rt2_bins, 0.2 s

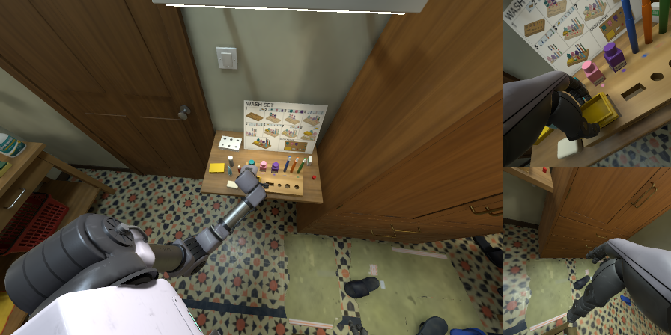R 271 -330 84, 0 0 -100, 100 0 0, 96, tips 15 -12 123, 26 105 124, 5 106 125, -16 106 122, -40 102 103. L 480 314 71, -1 0 -100, -78 -62 1, 46, tips 15 -16 124, 23 -77 125, 5 -77 125, -12 -43 56, -28 -40 51. Base. Head 45 60. Camera 207 47 856, 35 36 -87, 71 -70 0

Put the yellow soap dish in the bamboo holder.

0 128 128 128 128 128 128 0 128 128 128 128 128 128 128 128 128 128 128 128 128 128 128 131 127 124 128 128 128 173 128 128 128 128 128 128 128 128 128 128 128 128 128 128 128 128 128 128 128 128
